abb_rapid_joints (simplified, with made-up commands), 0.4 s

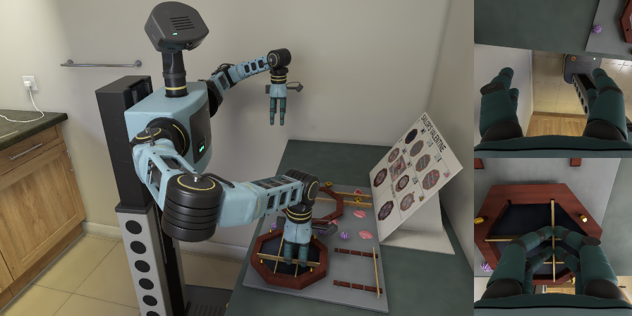R joints 99 59 -114 118 -93 73 -26, 410 -225 40, 0 0 -100, -11 -99 0, 0, tips 19 -6 130, 19 7 130, -19 8 130, -19 -6 131. L joints 117 95 -93 130 -76 109 -52, 319 360 221, 0 0 -100, 0 -100 0, 112, tips 19 66 131, 19 -66 131, -19 -66 131, -19 66 131. Torso joints 687. Base. Camera 403 -894 662, -18 88 -44, 98 18 -4
T_ROB_R: MoveAbsJ [99.2,59.4,-114.2,118.1,-93.3,73.4,-25.6], v10, fine, tool0;
T_ROB_R: g_MoveTo 0.0;
T_ROB_R: Set_thumb [18.6,-6.3,130.0];
T_ROB_R: Set_index [18.6,7.2,130.5];
T_ROB_R: Set_middle [-18.6,7.7,130.2];
T_ROB_R: Set_ring [-18.6,-5.9,130.7];
T_ROB_L: MoveAbsJ [117.0,95.0,-93.4,130.1,-76.1,109.3,-52.4], v10, fine, tool0;
T_ROB_L: g_MoveTo 111.7;
T_ROB_L: Set_thumb [18.6,66.1,131.0];
T_ROB_L: Set_index [18.6,-66.1,131.1];
T_ROB_L: Set_middle [-18.6,-66.1,131.0];
T_ROB_L: Set_ring [-18.6,66.1,131.0];
Set_torso [686.7];
Set_base [0.0,0.0,0.0];

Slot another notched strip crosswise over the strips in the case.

T_ROB_R: MoveAbsJ [98.8,59.2,-114.3,117.9,-93.7,73.0,-25.5], v10, fine, tool0;
T_ROB_R: Set_thumb [18.6,-4.3,129.0];
T_ROB_R: Set_index [18.6,1.7,128.5];
T_ROB_R: Set_middle [-18.6,3.7,128.2];
T_ROB_R: Set_ring [-18.6,-0.9,128.7];
Set_base [0.0,0.1,0.0];
